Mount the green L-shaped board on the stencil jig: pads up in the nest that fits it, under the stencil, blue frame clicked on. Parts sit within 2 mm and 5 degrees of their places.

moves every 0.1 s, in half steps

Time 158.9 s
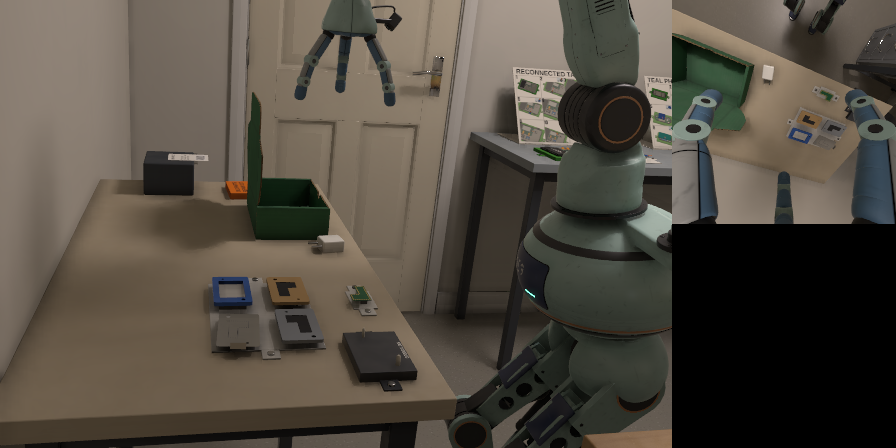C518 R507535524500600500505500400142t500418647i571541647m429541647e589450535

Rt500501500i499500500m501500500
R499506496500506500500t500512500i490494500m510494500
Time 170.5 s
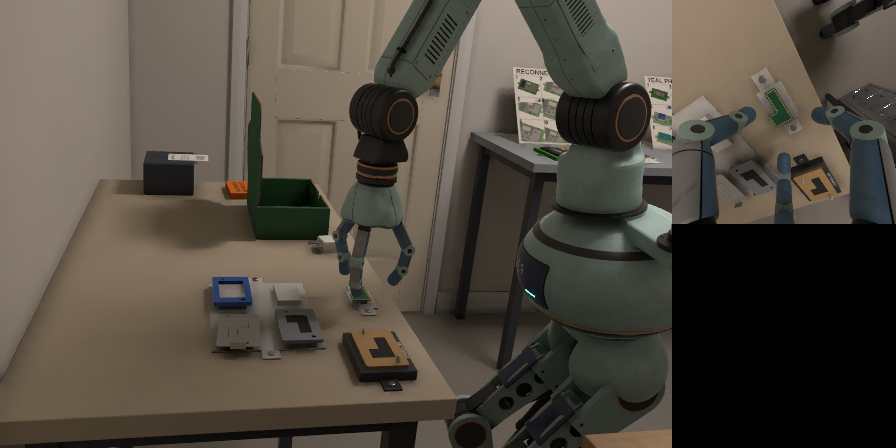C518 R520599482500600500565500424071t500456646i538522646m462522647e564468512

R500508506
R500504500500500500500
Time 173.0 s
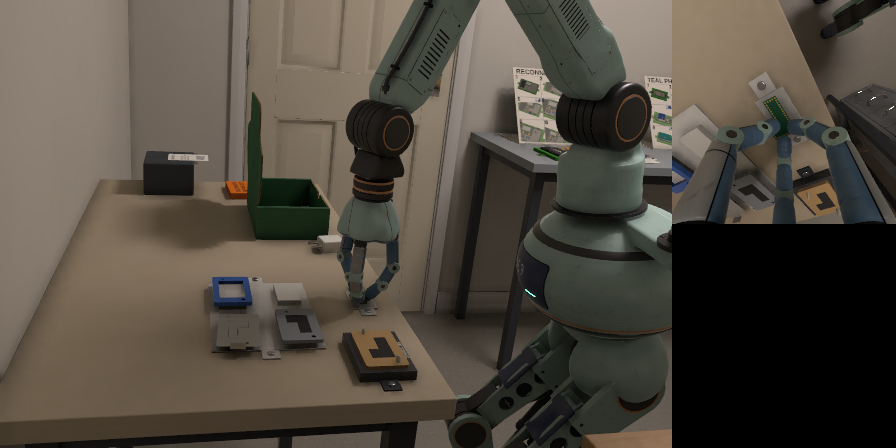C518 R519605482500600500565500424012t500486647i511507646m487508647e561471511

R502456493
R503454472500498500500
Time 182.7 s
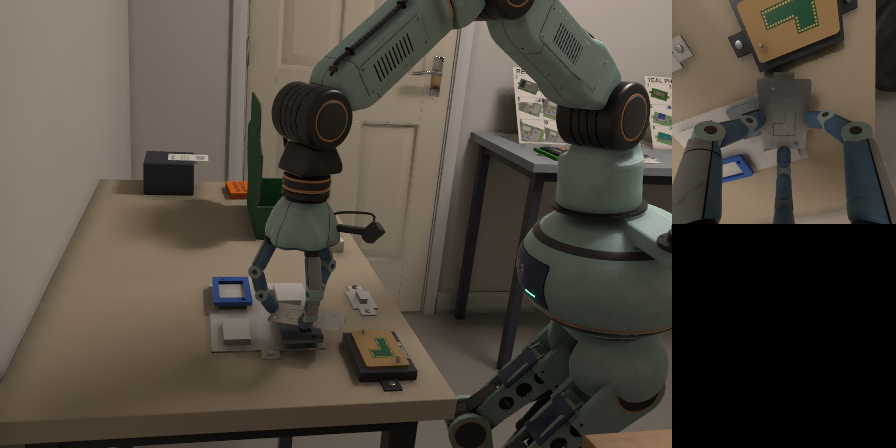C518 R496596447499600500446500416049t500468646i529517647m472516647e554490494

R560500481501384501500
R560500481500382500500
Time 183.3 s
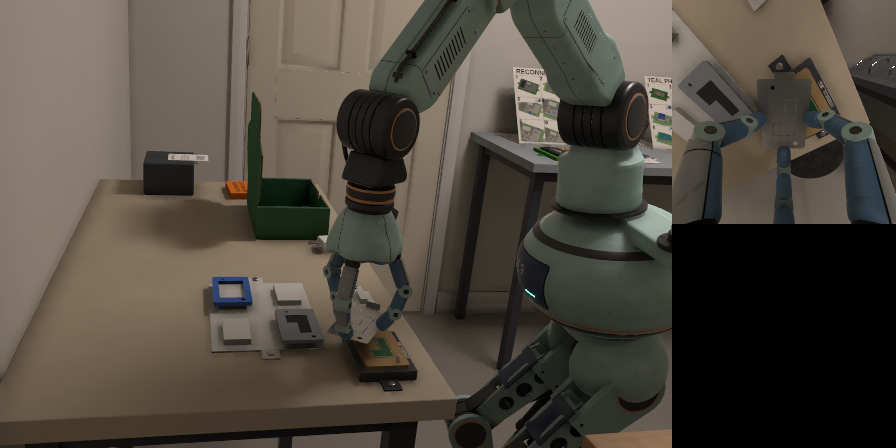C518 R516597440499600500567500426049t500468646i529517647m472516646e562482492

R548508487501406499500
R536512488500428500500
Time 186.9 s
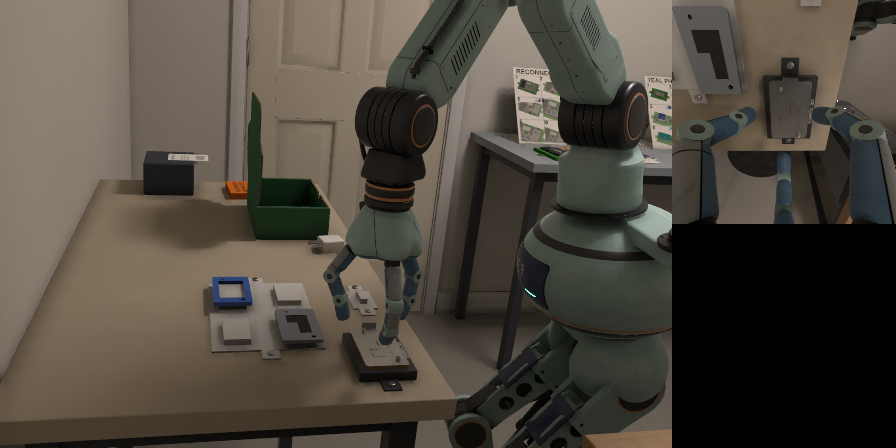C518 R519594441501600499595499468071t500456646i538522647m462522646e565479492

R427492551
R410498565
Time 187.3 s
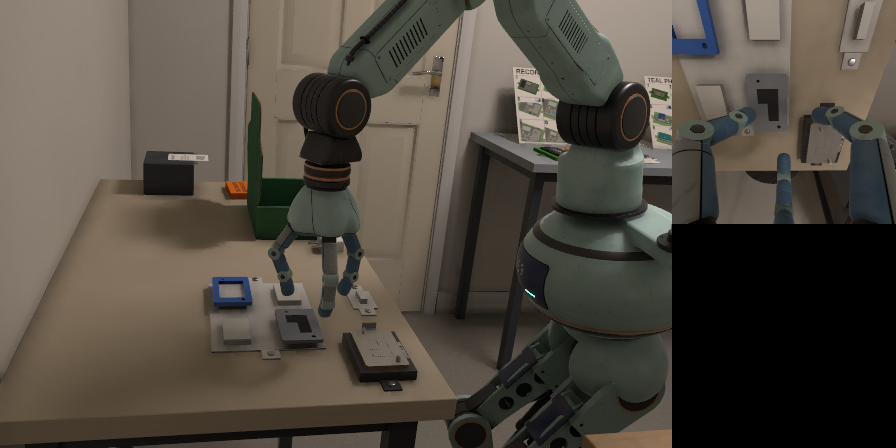C518 R502594453501600499595498468071t500456646i538522647m462522646e557482498

R387500579
R394504575501500501500
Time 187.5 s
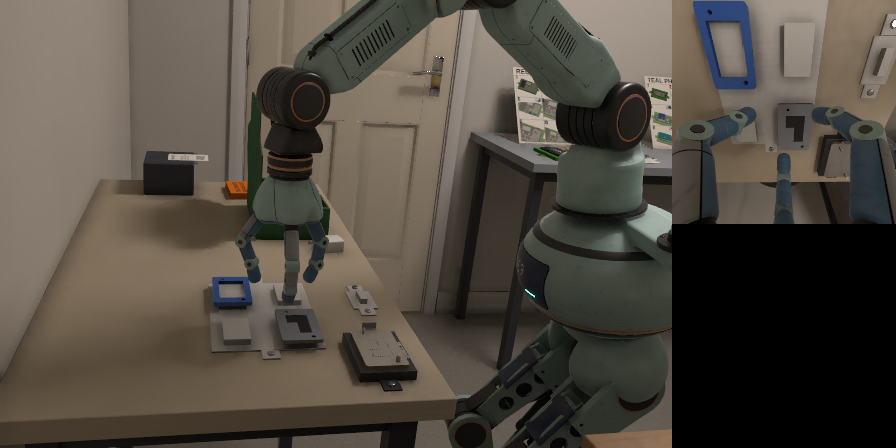C518 R489594462501600499595498468071t500456646i538522647m462522646e551487502

R401506568
R420510555503500503500
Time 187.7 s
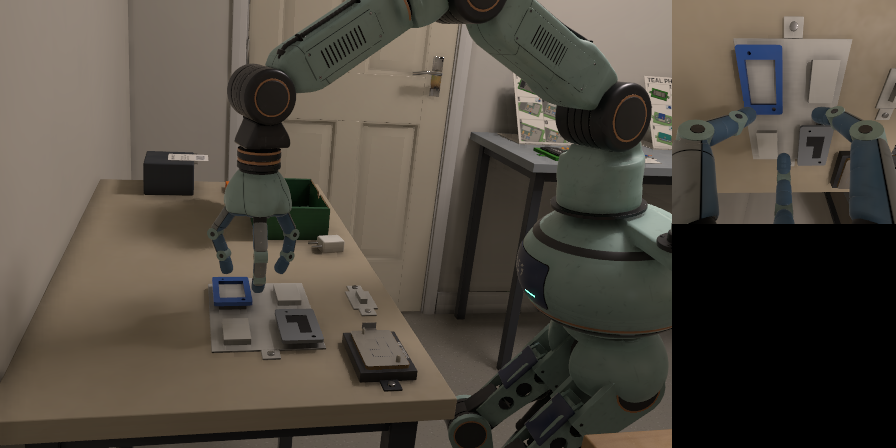C518 R476595471501600500595499468071t500456646i538522647m462522646e546492505

R443514542
R466516525
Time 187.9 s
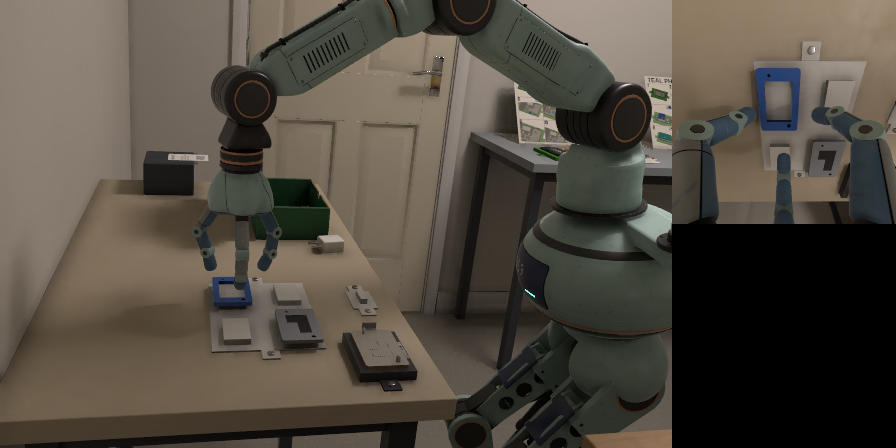C518 R471596475501600500595499468071t500456646i538522647m462522646e543497507

R484512510
R496508501
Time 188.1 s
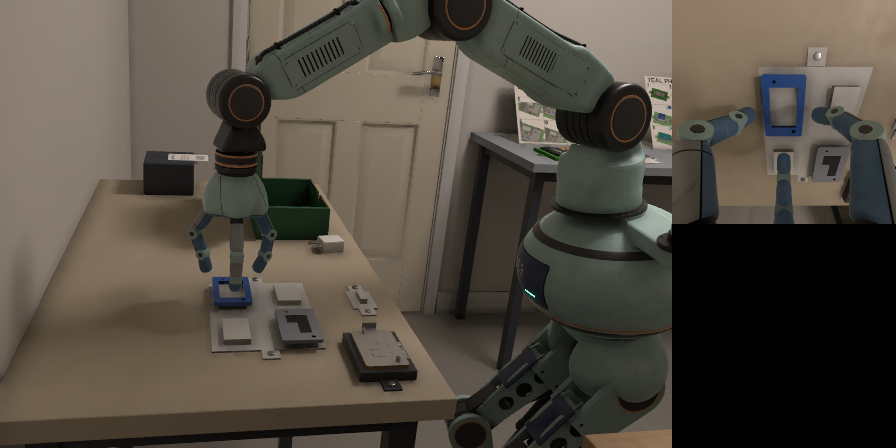C518 R470597475501600501595500468071t500456646i538522647m462522646e542499507

hold
hold
hold
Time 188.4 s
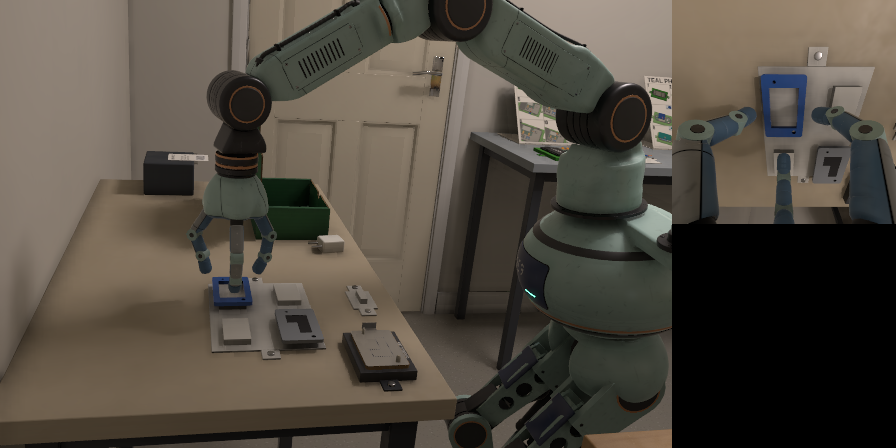C518 R470598475500600501595500468071t500456646i538522647m462522646e542499507

R500516500499500501500
R499532501
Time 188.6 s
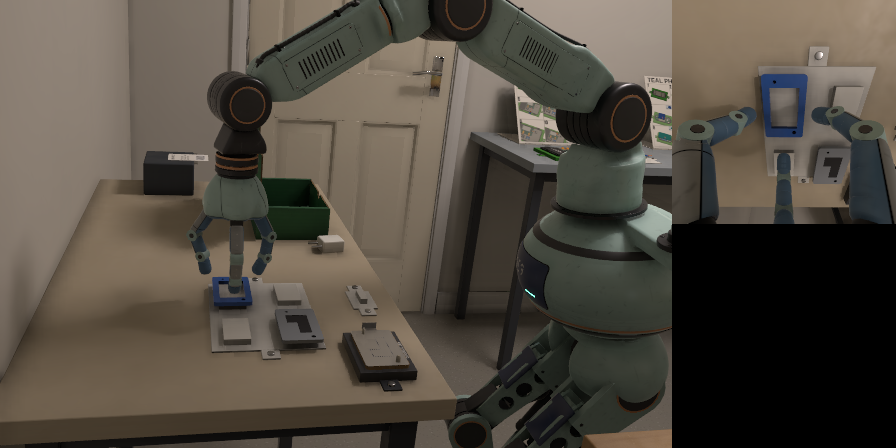C518 R470599475500600500595500468071t500456646i538522647m462522646e542499507

R499532501
R500522500
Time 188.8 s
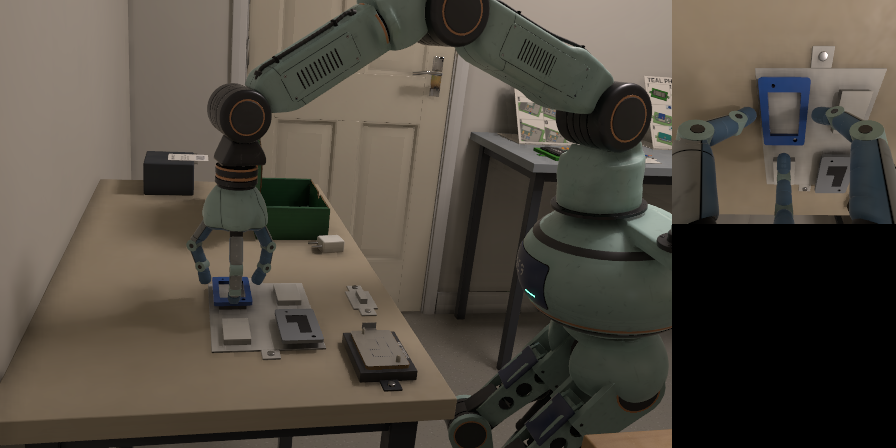C518 R470603476500600500595500468071t500456646i538522647m462522646e541501507

hold
R500504500
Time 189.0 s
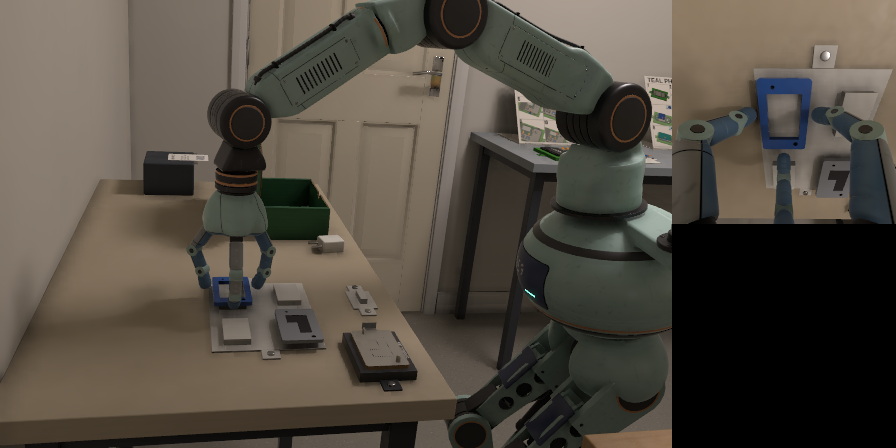C518 R470604476500600500595500468071t500456646i538522647m462522646e541502507

hold
R500500500
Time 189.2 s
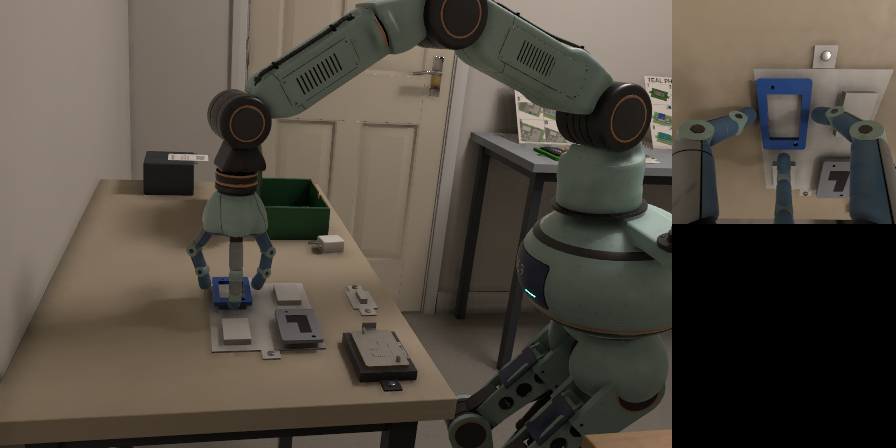C518 R470604476500600500595500468071t500456646i538522647m462522646e540502507

Rt500506500i495497500m505497500
Rt500512500i490494500m510494500
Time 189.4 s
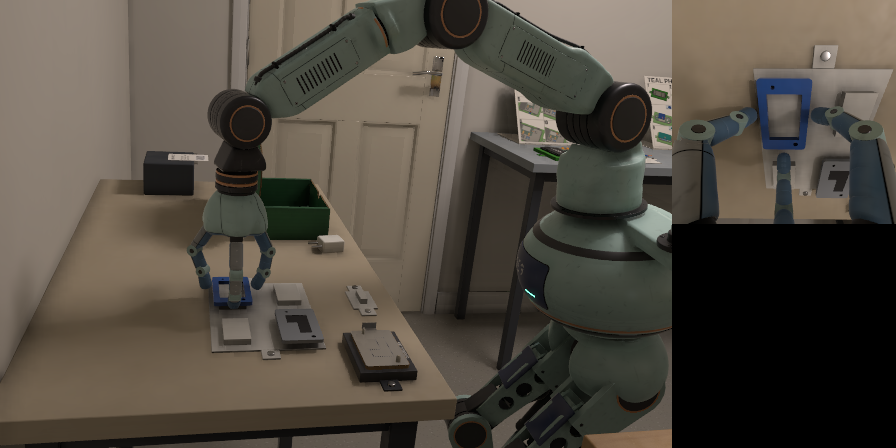C518 R470604476500600500595500468070t500457646i537522647m463521646e541502507

Ri490494500m510494500
Rt500501500i497498500m502499500
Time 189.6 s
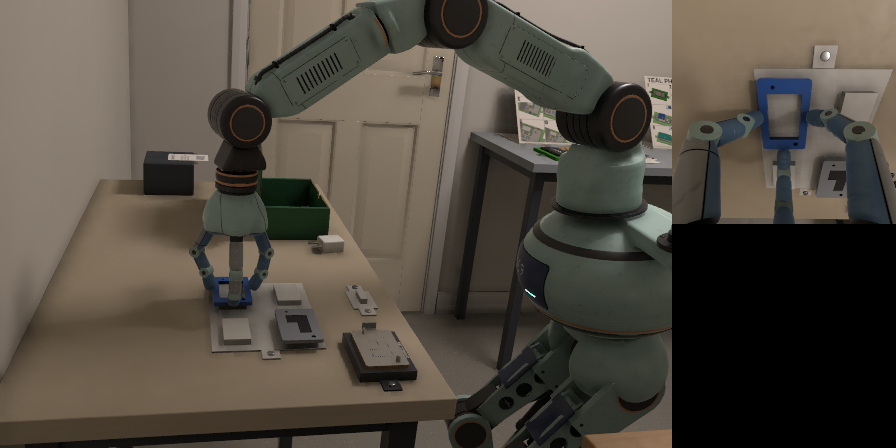C518 R470604476500600500595500468055t500466646i531519647m469517647e541502507

Rt500501499i495497498m504498499
Rt500506499i490494497m509495498
Rt500507499m508496498
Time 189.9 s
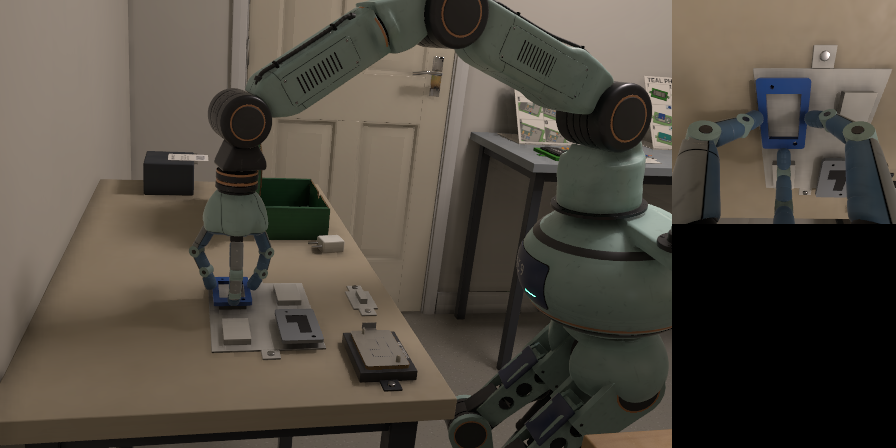C518 R470604475500600500595500468052t500466646i530518646m470517646e541501507

Rt500507499i491494498m508496498
Rt500507498i490494497m508496498
Rt500508498i489493497m509495497
Ri488492496m510495497
R500500500
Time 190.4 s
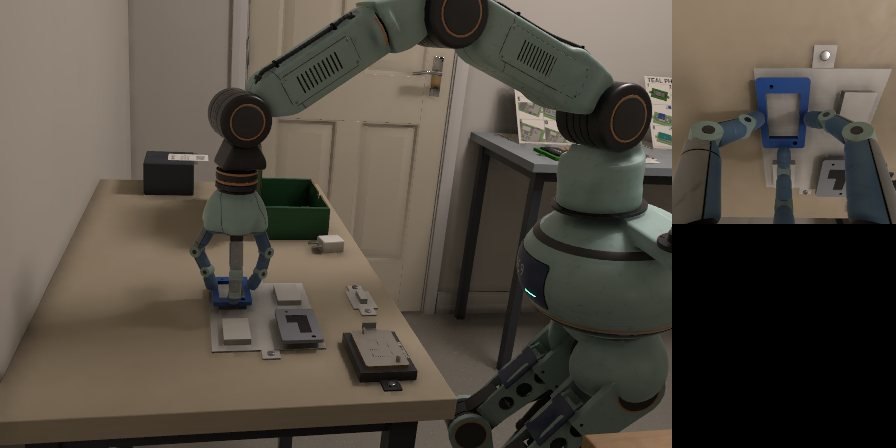C518 R470604475500600500595500468051t500466646i529518646m472516646e541501507

R501480499
R504460496
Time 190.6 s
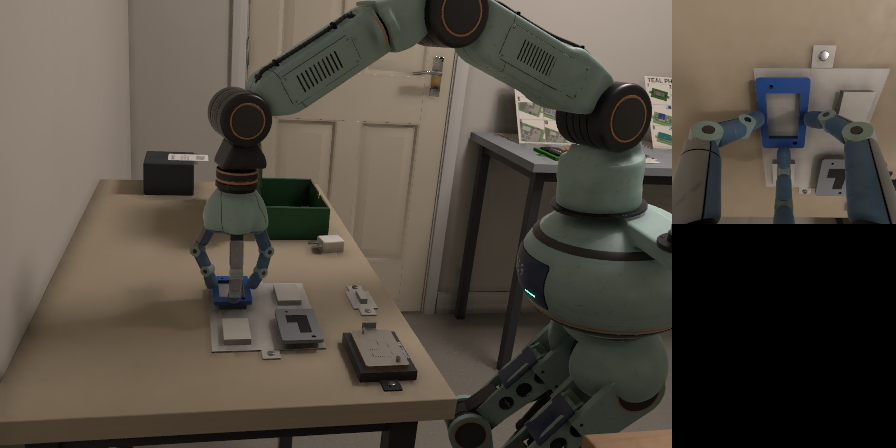C518 R470602475500600500595500468051t500466646i529518646m472516646e541500507

R519456488
R537466475
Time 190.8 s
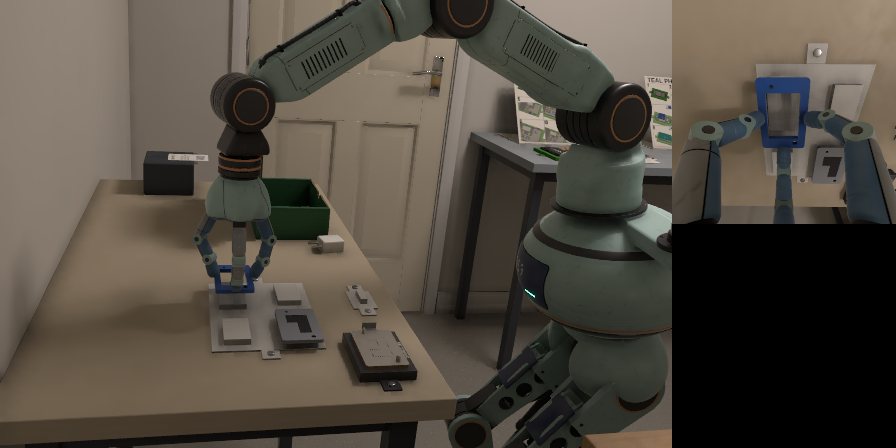C518 R471598475499600500595500468051t500466646i529518646m472516646e543497507

R560482458
R581494440
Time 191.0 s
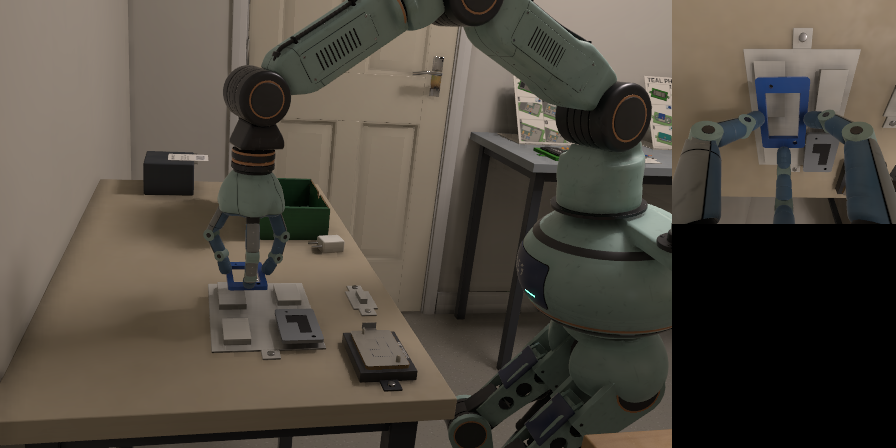C518 R478595470499600500595501468051t500466646i529518646m472516646e546492505

R597498431
R609500425499500499500
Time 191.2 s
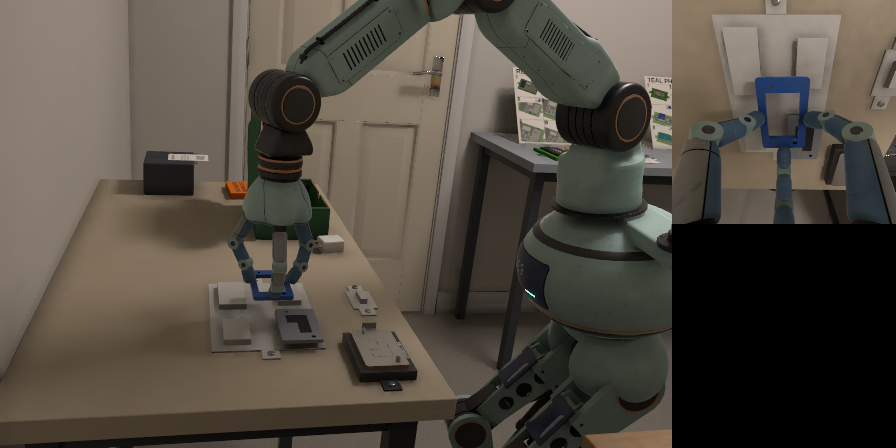C518 R488595462499600500595501468050t500466647i529518646m472516646e551487502

R613500421
R610500424
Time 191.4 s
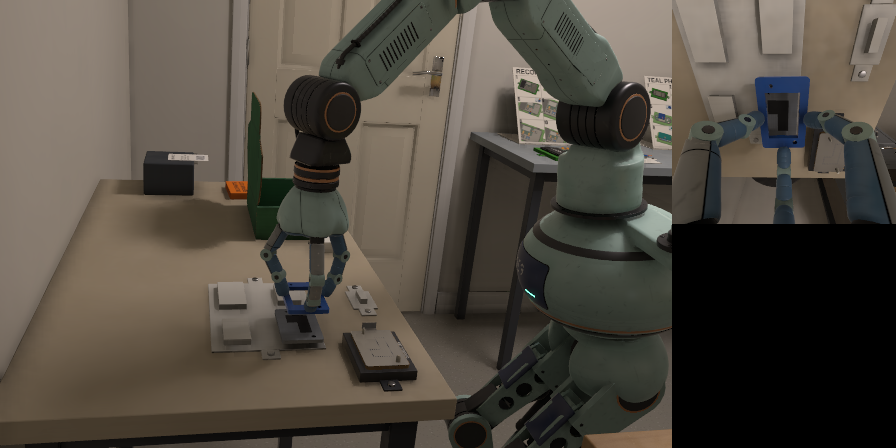C518 R501595454499600499595501468050t500466647i529518646m472516646e557483498

R601504429
R590506435
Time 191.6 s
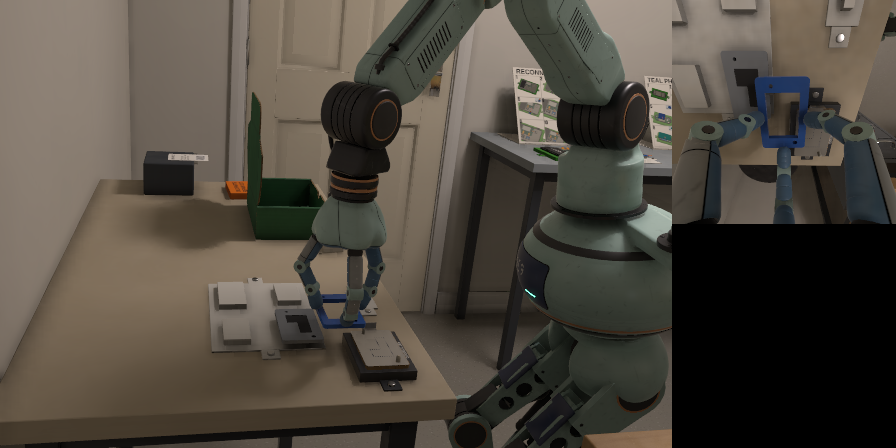C518 R512595446499600500595501468050t500466647i529518646m472516646e562480495

R567510451
R547514468
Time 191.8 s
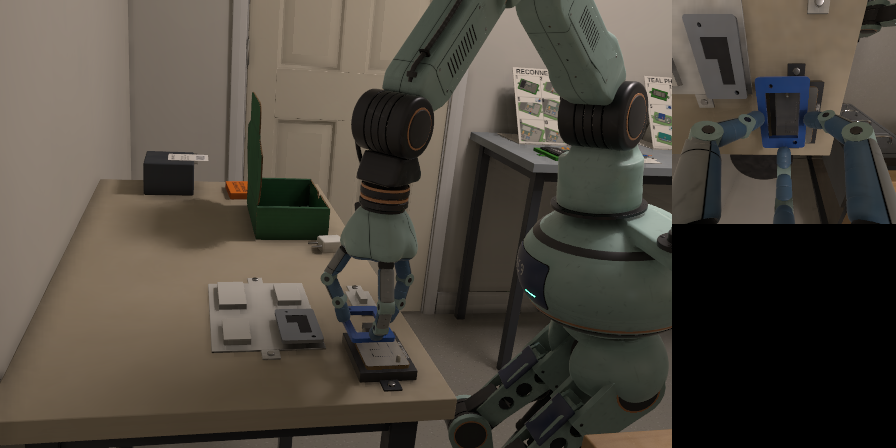C518 R518596441499600500595501468050t500466647i529518646m472516646e565480492

R526514483
R510510493499500499500
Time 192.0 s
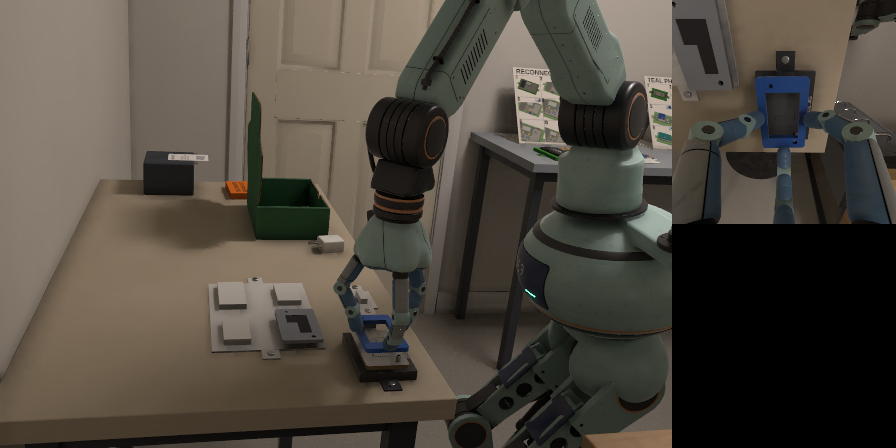C518 R523598438499600500595500468050t500466647i529518646m472516646e565480490

hold
hold
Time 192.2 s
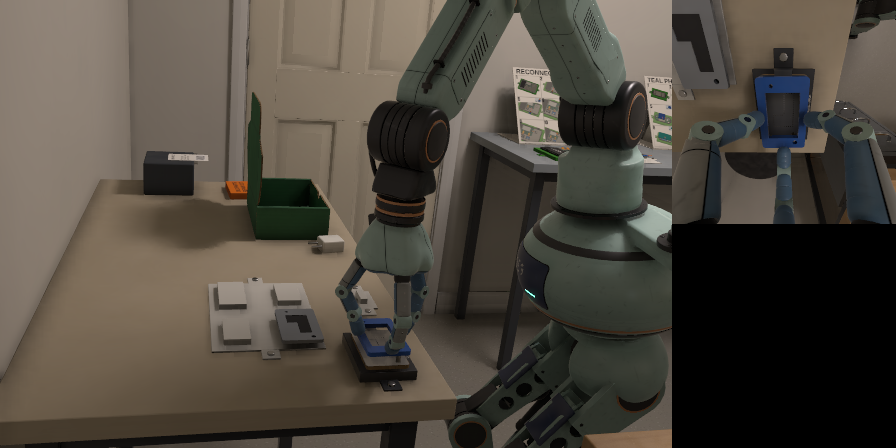C518 R523599438500600499595500468050t500466647i529518646m472516646e565480490

hold
R500502500
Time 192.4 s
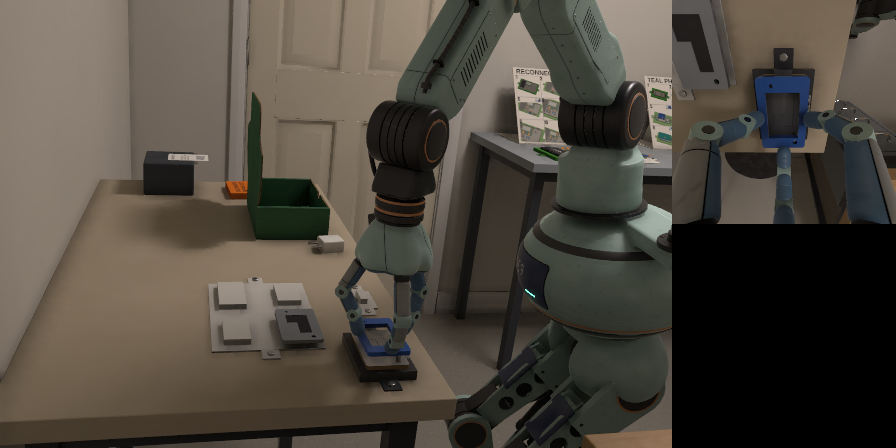C518 R523599438500600499595500467050t500466647i529518646m472516646e565480490

R500504500499502499500
R500506500
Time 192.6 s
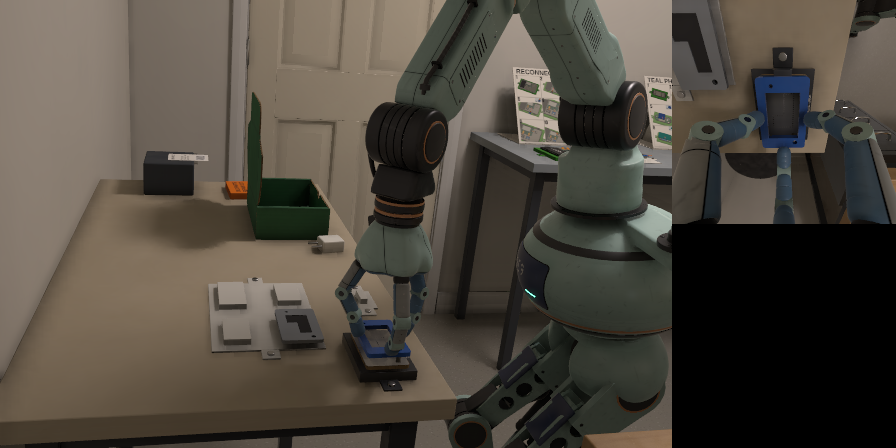C518 R523599438501600499594499467050t500466647i529518646m472516646e565480490

R500506500500502500500
R500506500
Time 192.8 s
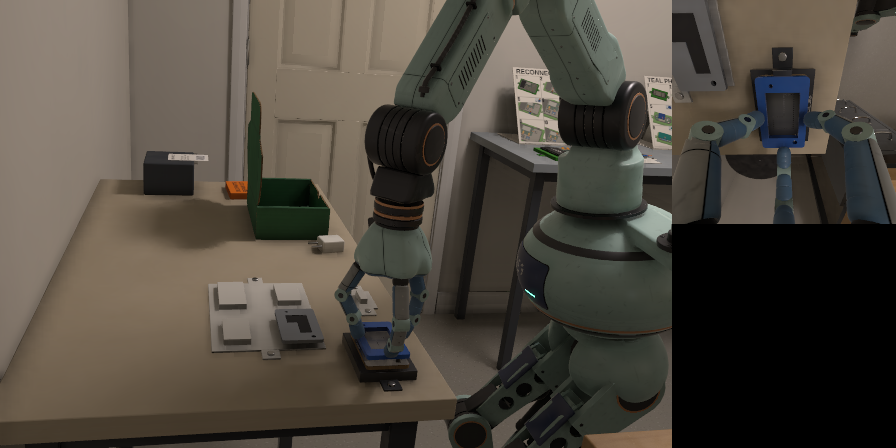C518 R523600438500600499594499466050t500466647i529518646m472516646e565481490

R500506500
R500508500
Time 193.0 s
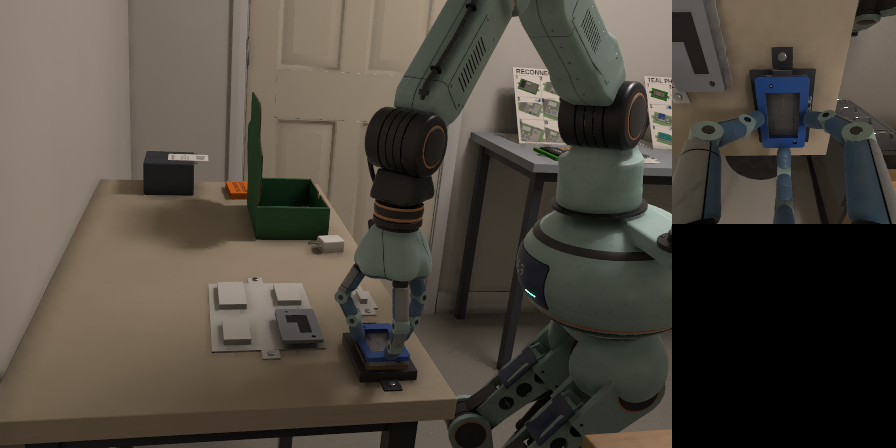C518 R523601438500600499594499466050t500466647i529518646m472516646e565481489

R500506500
R500504500
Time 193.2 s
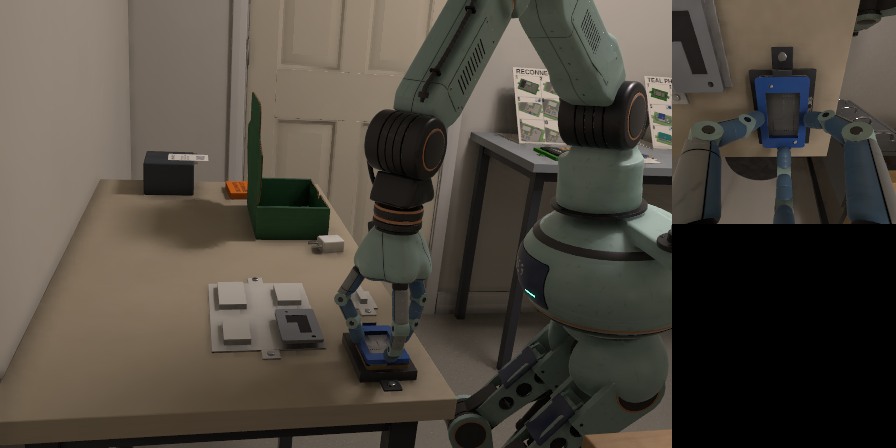C518 R523601438500600499594499466050t500466647i529518646m472516646e564482489

hold
hold
R500508500t500512496i485490494m514492495
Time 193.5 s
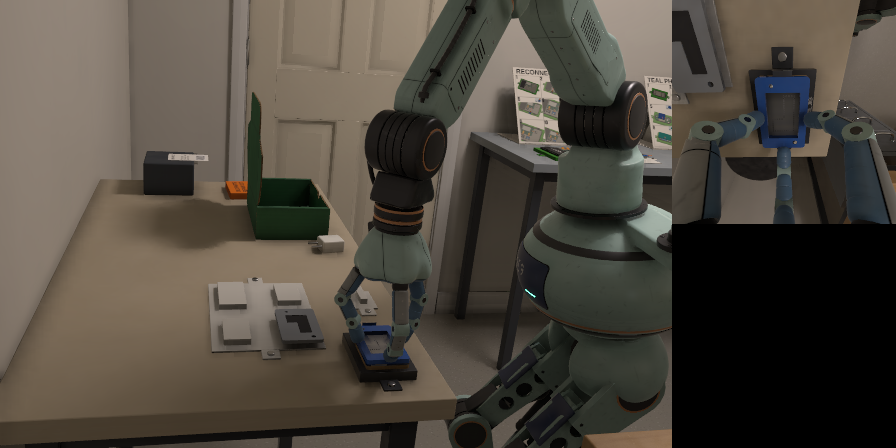C518 R523601438500600499594499466050t500466646i529518646m472516646e564482489

R500514500t500513496i484489494
R500518500m515491494
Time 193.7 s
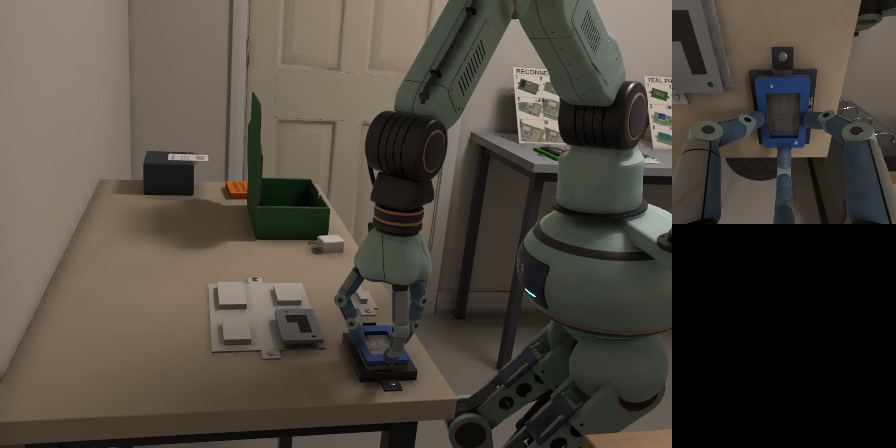C518 R523602438500600499594500466050t500466646i528518646m472516646e564482489

R500524500t500513496
R500524500
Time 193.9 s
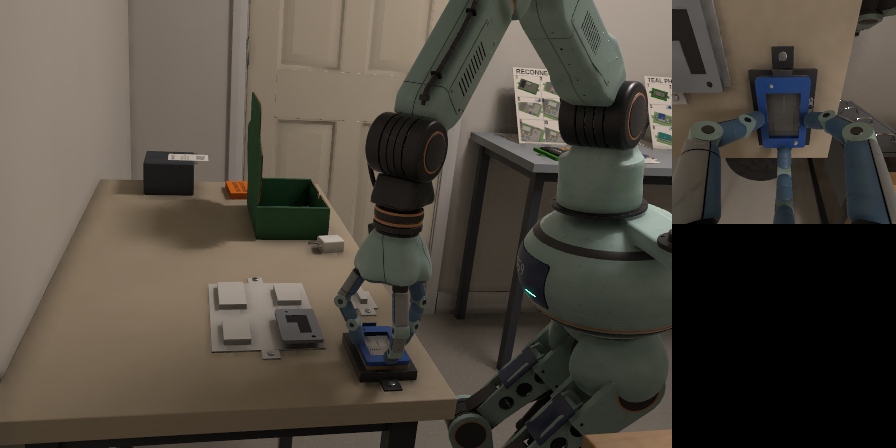C518 R523602438500600499594500466050t500467646i528518646m472516646e564482489

R500524500
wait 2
R500516500
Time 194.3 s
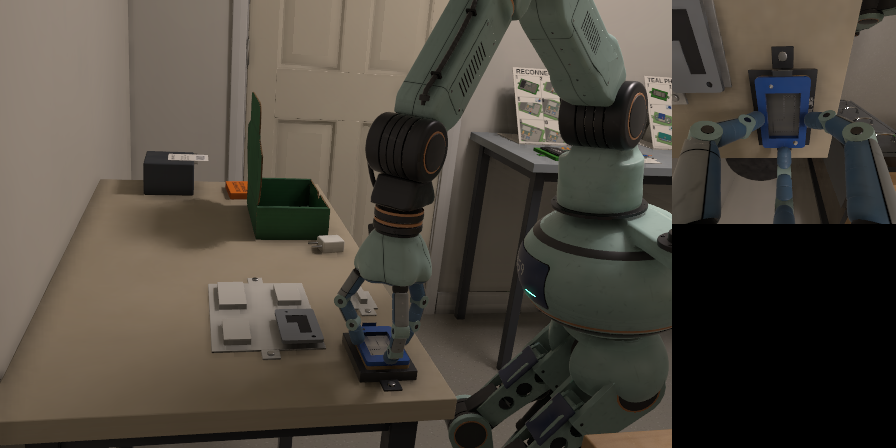C518 R523602438500600499594500466050t500466646i528518646m473516646e564482489

R500510500
R500504500
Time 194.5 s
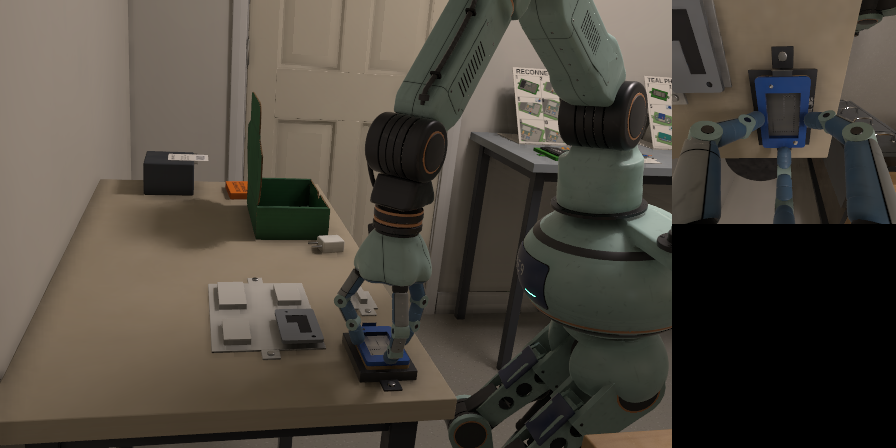C518 R523602438500600499594499466050t500466646i528518646m473516646e564482489

R500498500
R500496500
hold
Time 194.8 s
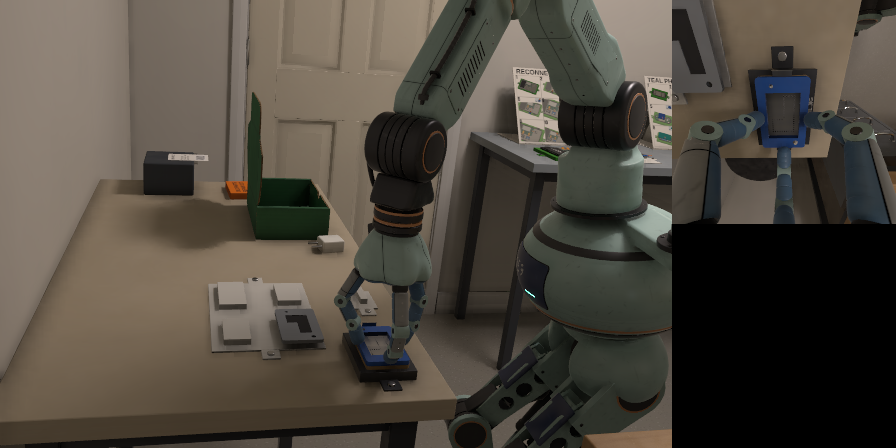C518 R523602437500600499594499466050t500466646i528518647m473516646e564482489

hold
R500498500t500511497i486490495m512493496
Rt500499499i498497498m500500499
R500496500t500486501i512505501m487507501
R500490500t500481500i517508500m482510500
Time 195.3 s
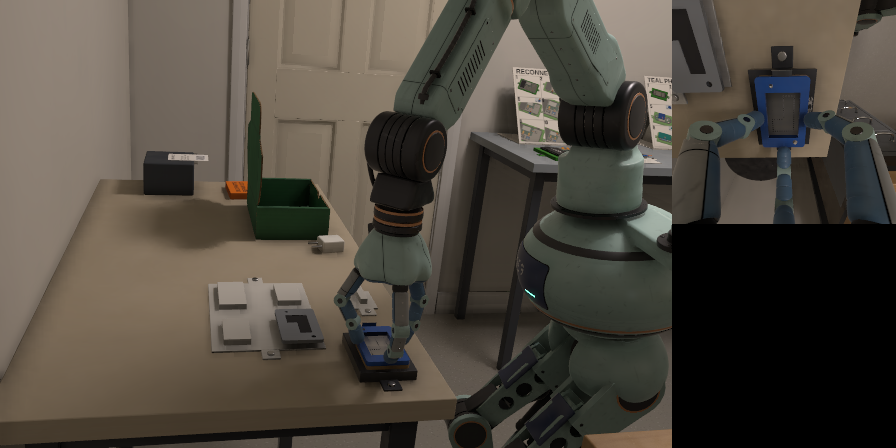C518 R523601437500600499594499466053t500464646i529518646m471517646e564482489

R500474500i518509501m483510501
R501454501t500492500i510505500
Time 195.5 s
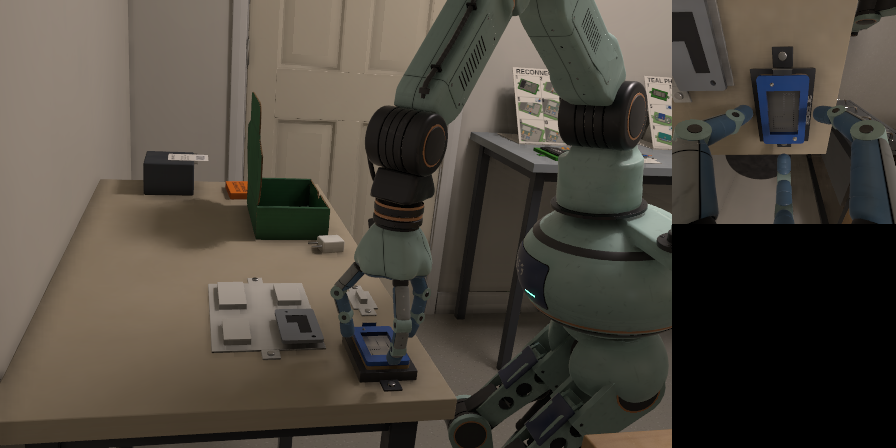C518 R523599437500600499594499466082t500450646i542524647m458524647e565480490

R501432501
R500418500
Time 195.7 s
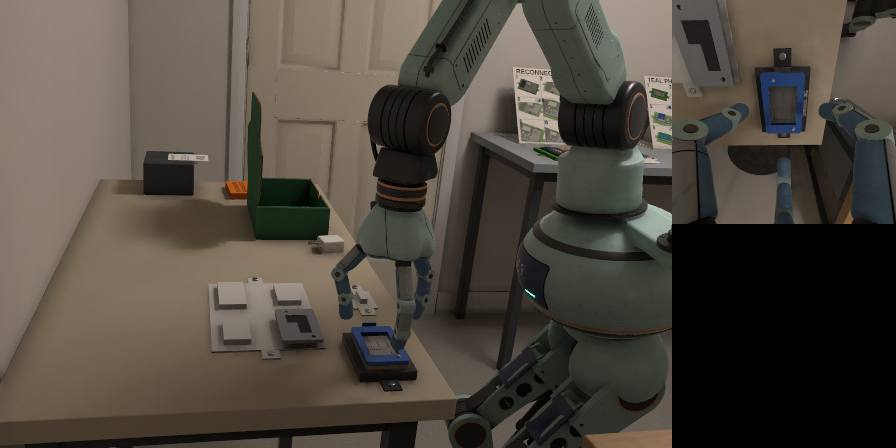C518 R523594438500600499594499466088t500448646i545526647m455526647e567477492

R499414501
R499424501
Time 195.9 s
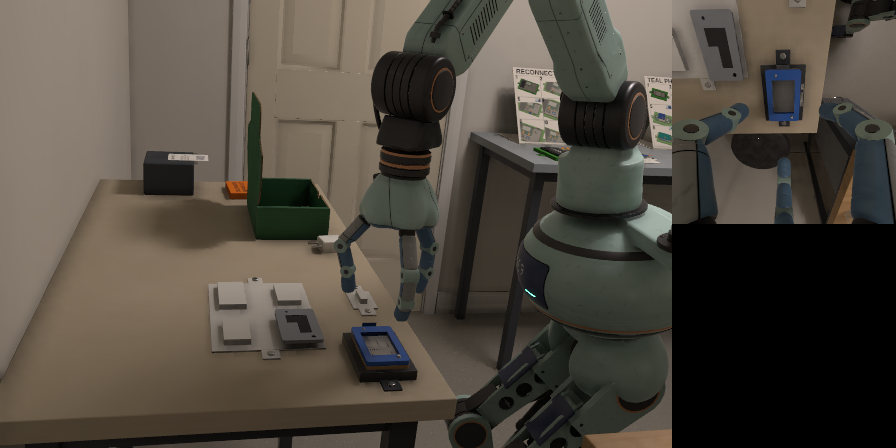C518 R523582438500600498594499466089t500447647i546526647m455526647e570473495

R500444500
R501468499
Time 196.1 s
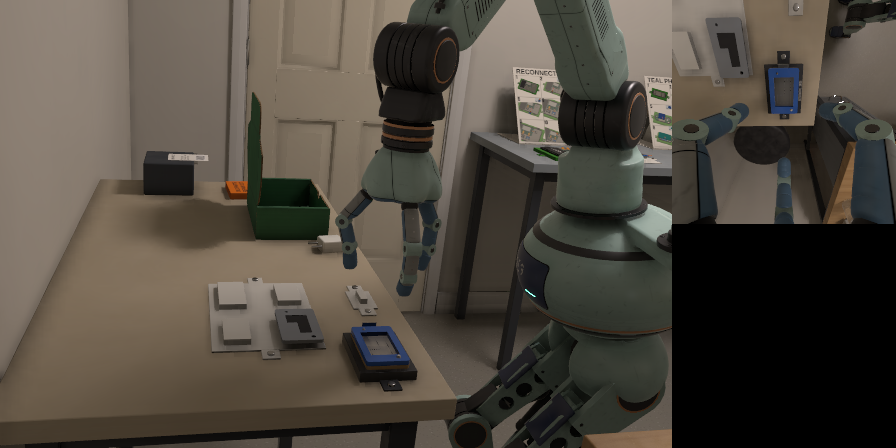C518 R523576438500600498594499466089t500447647i546526647m455526647e572470497

R500486500
hold
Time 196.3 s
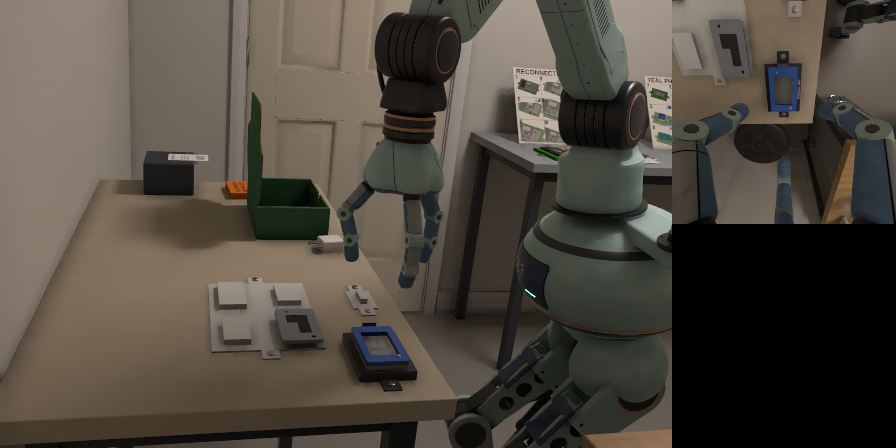C518 R523574438500600499594499466089t500447647i546526647m455526647e572470497

hold
hold
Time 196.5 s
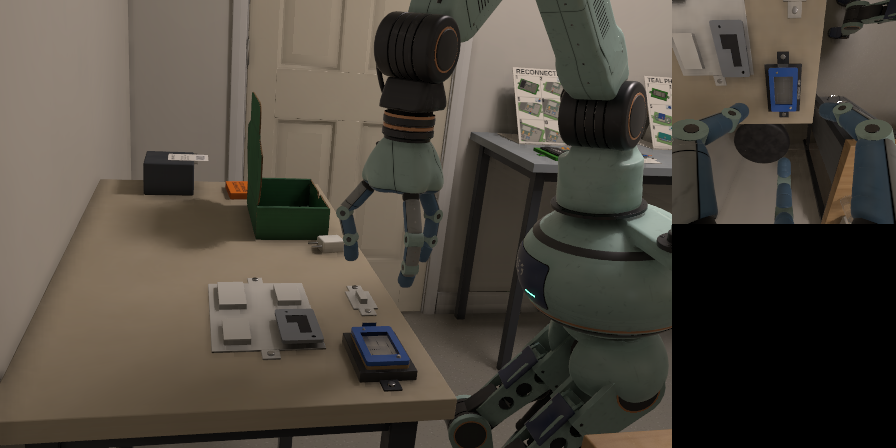C518 R523574438500600499594499466089t500447647i546526647m455526647e572470497

hold
hold
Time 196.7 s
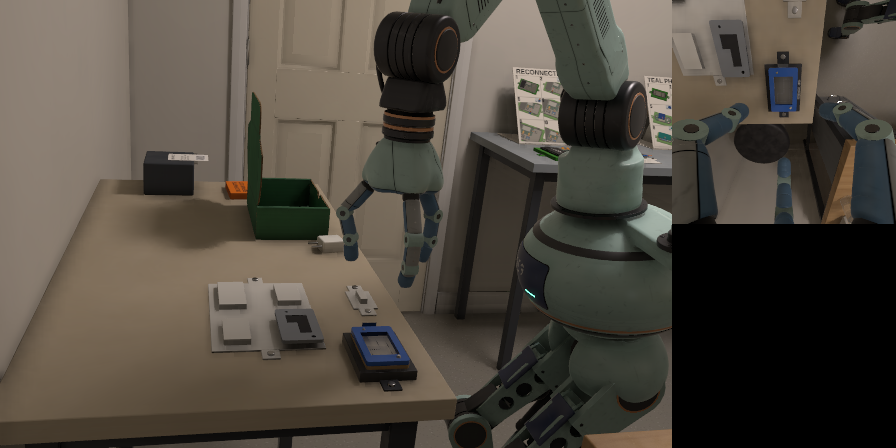C518 R523574438500600499594499466089t500447647i546526647m455526647e572470497

hold
hold
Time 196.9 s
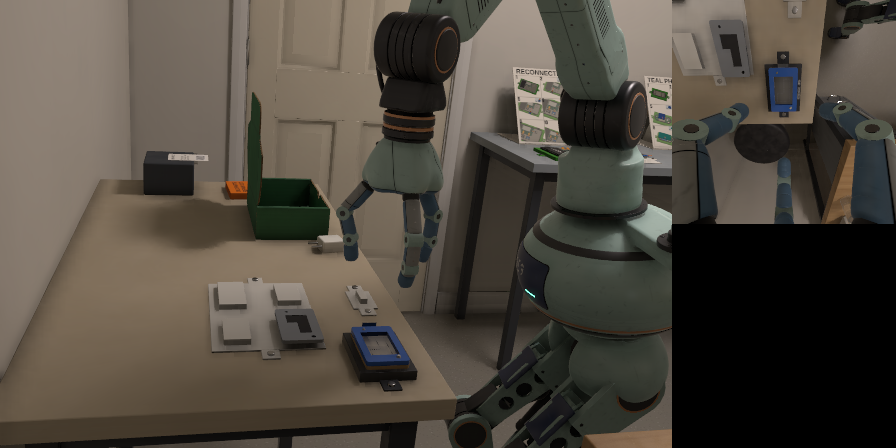C518 R523574438500600499594499466089t500447647i546526647m455526647e572470497

hold
hold
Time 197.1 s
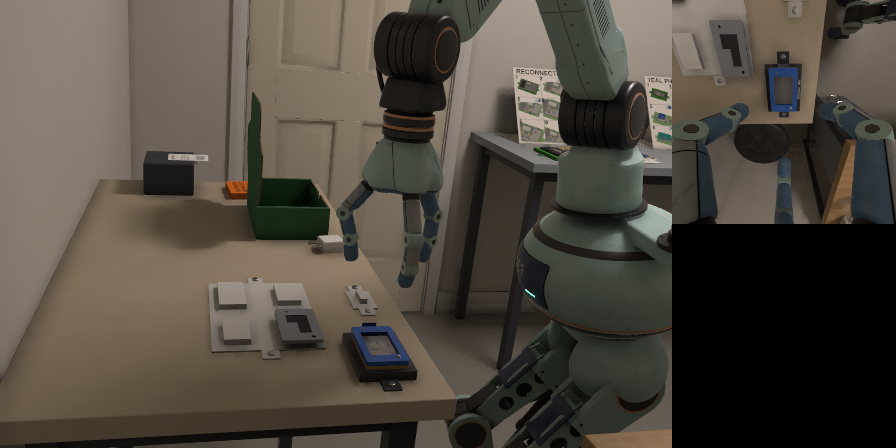C518 R523574438500600499594499466089t500447647i546526647m455526647e572470497

done
